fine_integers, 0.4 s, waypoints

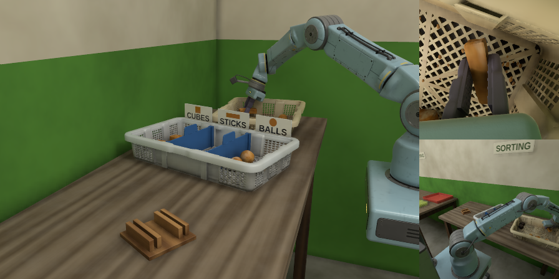R 632 -399 49, 35 23 -91, 55 -83 0, 18. Base. Camera 245 989 374, 35 -89 -30, -93 -36 0
63182,-39863,4941,-28293,-8521,-6191,1782,0,0,0

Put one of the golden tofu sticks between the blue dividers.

62989,-36742,14269,-28465,-8174,-6225,1730,25,2,0
